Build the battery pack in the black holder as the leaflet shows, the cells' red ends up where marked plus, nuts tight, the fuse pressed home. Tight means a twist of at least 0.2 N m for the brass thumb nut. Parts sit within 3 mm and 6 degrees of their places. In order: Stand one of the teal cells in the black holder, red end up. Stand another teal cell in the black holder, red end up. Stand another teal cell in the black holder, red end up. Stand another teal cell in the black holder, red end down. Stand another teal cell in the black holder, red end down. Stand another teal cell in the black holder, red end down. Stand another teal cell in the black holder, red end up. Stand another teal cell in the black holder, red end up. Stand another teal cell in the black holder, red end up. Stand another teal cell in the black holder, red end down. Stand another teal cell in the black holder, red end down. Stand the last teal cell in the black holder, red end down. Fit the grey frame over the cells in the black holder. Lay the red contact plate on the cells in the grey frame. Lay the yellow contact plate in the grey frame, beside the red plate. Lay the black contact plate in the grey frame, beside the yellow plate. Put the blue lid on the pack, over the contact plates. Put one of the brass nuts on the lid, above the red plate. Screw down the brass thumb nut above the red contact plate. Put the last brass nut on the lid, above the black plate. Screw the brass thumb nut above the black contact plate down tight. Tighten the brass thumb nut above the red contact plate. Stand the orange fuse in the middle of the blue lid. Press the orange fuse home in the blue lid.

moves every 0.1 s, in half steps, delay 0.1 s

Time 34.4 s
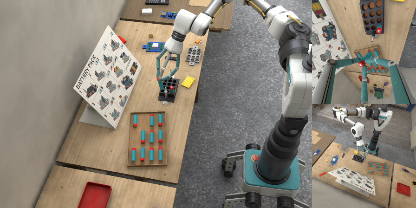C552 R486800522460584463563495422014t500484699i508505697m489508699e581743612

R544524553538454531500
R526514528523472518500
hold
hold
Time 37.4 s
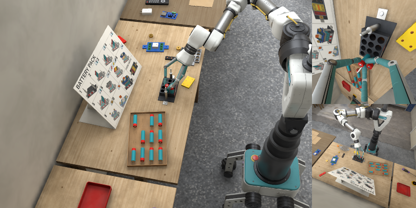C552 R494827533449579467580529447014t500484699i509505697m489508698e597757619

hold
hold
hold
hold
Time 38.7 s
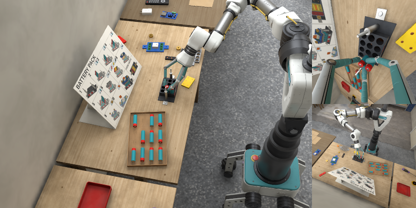C552 R494828533449579467580529447018t500482699i511506698m487510698e597758619

R506414494489510491500
R492420478476526478500t500499500i504502501m498500501
R477446460461548459500t500499500i505502501m498500501
R464472444448566444500i504502501m498500501e430478473
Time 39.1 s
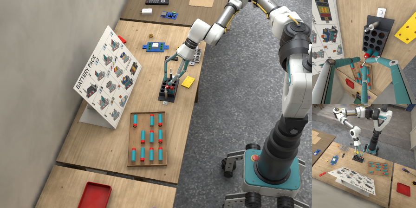C552 R494817533450580466578523441022t500481699i512507698m485510699e598753619

R457488437443576434500i503502501e417484464
R455494433443580430500m499500500e417488460
R455496433446582426500m499500500e417492456
R455496431450582423500e414494450
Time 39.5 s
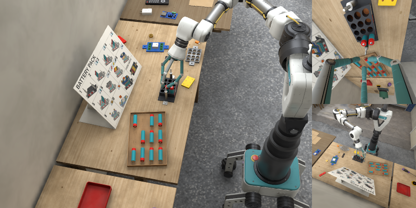C552 R489814523463583458549478415027t500480700i517510699m483510699e585750614

R455496431454582421500e416496446
R455496431458582417500e418498442
R455496433462582415500e421500438
R455498433465582412500e421502432
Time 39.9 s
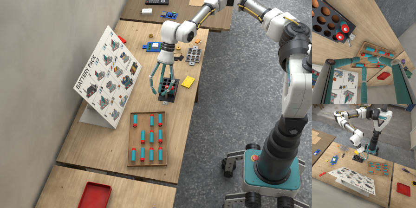C552 R482814512479583448490446417027t500480700i517510699m483510699e571749605

R455502433471580412500e424504427
R459522439476572418500e431514429
R466554446483560429500e441530434
R477578462488542449500e456542449
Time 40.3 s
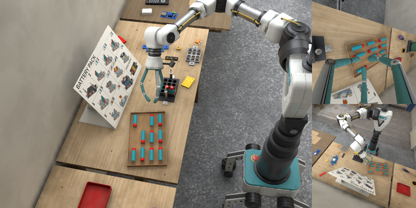C552 R475815501494580440432453444027t500480700i517510699m483510699e558749593

R488582479494524470500e474544468
R495562490497512488500
hold
R502512498
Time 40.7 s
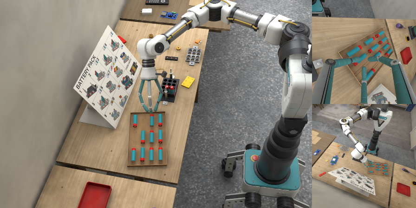C552 R473827496501577436414468461027t500480700i517510699m483510699e552755587

hold
hold
hold
R504514498
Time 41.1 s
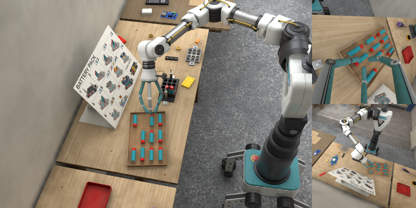C552 R473829496500577436413468462027t500480700i517510699m483510699e552756587

R504528500
R504540500
R502540500500502500500
R502536498
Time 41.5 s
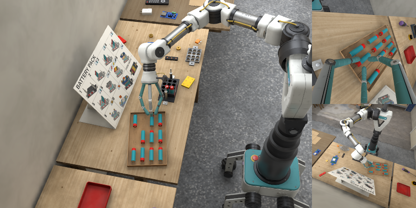C552 R473832496500577436413468461027t500480700i517510699m483510699e552758587

R502532498t500503500i498499500m502498500
R502522498t500505500i496498500m504497500
Rt500505500
R502504498t500505500i496498500m500499500
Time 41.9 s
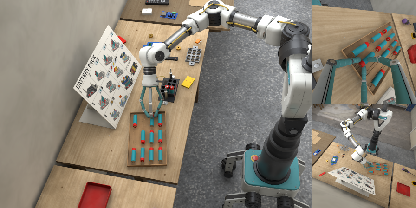C552 R473838497500577436413468462022t500484700i515509699m485509700e552761586

Rt500502499i497499499m503498499
Rt500506498i492495497m508495497
Ri491494497m510494497
Rt500507498i490494497m509494497
Rt500508497i489494496m510494496
Rt500509497i487493496m511493496
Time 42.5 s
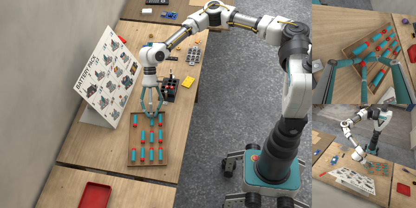C552 R473838497500576435413468463019t500486699i516509699m487508699e552762586

Rt500509497i486492496m512492496
R502488498
R502466498e500478502
R504440500502504496500
R504418506503510490500t500508497i493496497m511492495
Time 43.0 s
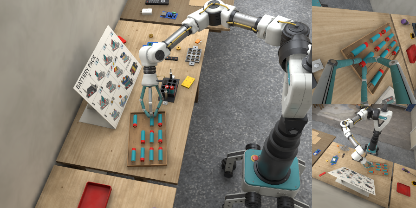C552 R473836497500576435413468463015t500486699i511506698m487509700e552761586

R507400516504526474500t500506498i500501500m509492496
R510386529507544453500e504426506
R513380543509564435500m508491496e506414504
R516382553512578423500m507490496
